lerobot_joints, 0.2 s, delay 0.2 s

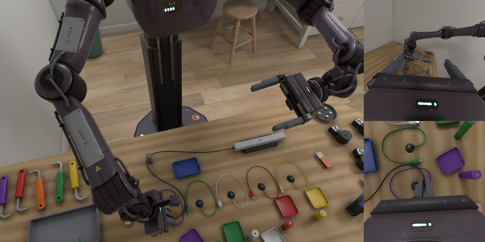R joints 63 36 -76 50 -64 8 -161, 605 -236 21, 10 40 -91, 98 -19 3, 6. L joints 48 47 -45 87 -57 49 -133, 520 71 314, -7 -99 -7, -98 6 17, 110. Torso joints 779. Base. Camera 806 -280 812, -54 22 -81, 39 92 0
{"right_j1.pos": 63.0, "right_j2.pos": 35.8, "right_j3.pos": -76.1, "right_j4.pos": 49.6, "right_j5.pos": -63.7, "right_j6.pos": 8.1, "right_j7.pos": -160.7, "right_grip.pos": 5, "left_j1.pos": 47.6, "left_j2.pos": 47.3, "left_j3.pos": -44.7, "left_j4.pos": 87.1, "left_j5.pos": -56.6, "left_j6.pos": 49.1, "left_j7.pos": -133.0, "left_grip.pos": 100, "t1.pos": 778.6, "forward.pos": 0.0, "left.pos": 0.0, "turn_left.pos": 0.0}

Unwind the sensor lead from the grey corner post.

{"right_j1.pos": 62.8, "right_j2.pos": 36.2, "right_j3.pos": -75.9, "right_j4.pos": 50.4, "right_j5.pos": -63.7, "right_j6.pos": 7.8, "right_j7.pos": -160.4, "right_grip.pos": 0, "left_j1.pos": 47.6, "left_j2.pos": 47.3, "left_j3.pos": -44.7, "left_j4.pos": 87.1, "left_j5.pos": -56.6, "left_j6.pos": 49.1, "left_j7.pos": -133.0, "left_grip.pos": 100, "t1.pos": 778.6, "forward.pos": 0.1, "left.pos": 0.0, "turn_left.pos": 0.0}
